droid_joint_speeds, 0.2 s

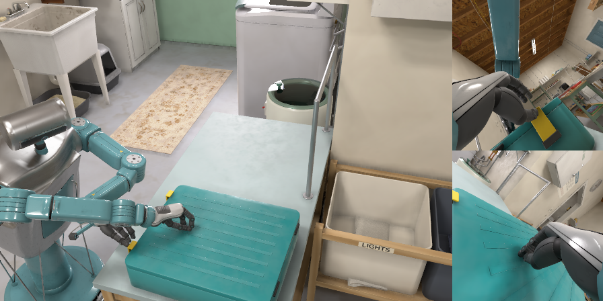R joints 152 22 -142 79 -10 12 141, 756 -94 915, 31 25 -92, 70 59 40, 0, tips 11 48 120, 23 46 124, 4 56 126. L joints 100 -11 -87 91 -20 -84 85, 616 -206 925, 84 -27 -47, -45 14 -88, 26, tips 15 -30 123, 21 -71 125, 4 -72 125. Torso joints 69. Base. Camera 1222 -974 1893, -28 77 -57, 95 31 -4

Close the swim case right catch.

[0.03, 0.00, -0.01, -0.01, 0.01, 0.03, 0.01, 1.00, 0.000, 0.000, 0.000, 0.000, 0.000, 0.000, 0.000, 0.000, 0.000, -0.02, -0.01, -0.02, 0.16, -0.02, -0.17, -0.04, 0.76, -0.002, 0.021, 0.002, 0.000, 0.000, 0.000, 0.000, 0.000, 0.000, 0.001, 0.000, 0.000, 0.00]
